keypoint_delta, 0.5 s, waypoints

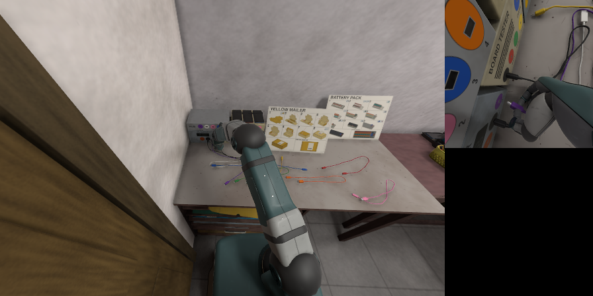R -70 726 704, -62 53 57, 59 80 -9, 0, tips 18 35 106, 19 55 108, 7 45 63. Base. Camera 757, 0 74 68, 100 0 0

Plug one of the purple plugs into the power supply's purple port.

R501503517493504489495503492t503518489i504482488m500501501 B500500500
